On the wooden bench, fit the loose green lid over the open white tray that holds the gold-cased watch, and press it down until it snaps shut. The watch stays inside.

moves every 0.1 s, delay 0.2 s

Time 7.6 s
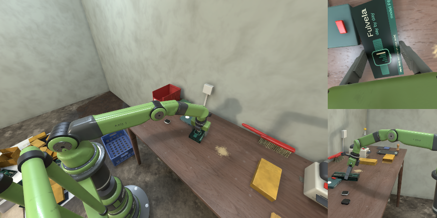C538 R563654384518595524579500439082

R500501500499500500522
hold
hold
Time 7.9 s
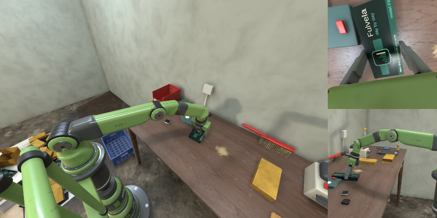C538 R563654384518596524579500439082

hold
R500499500
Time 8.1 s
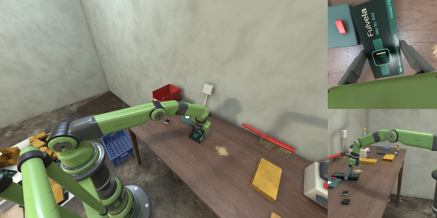C538 R563654384518596523579500439095

hold
R500497500
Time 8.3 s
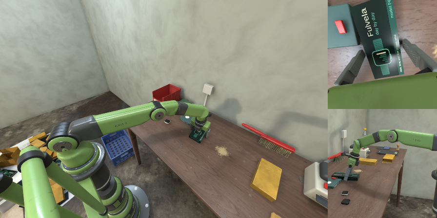C538 R563654384518596523579500439104

R500485500
R499470499
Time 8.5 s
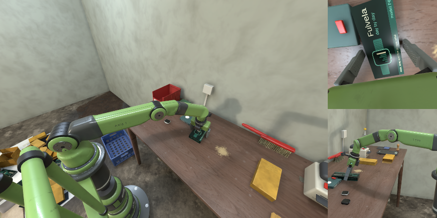C538 R563654384518596523579500439104

R497454498
R492447496
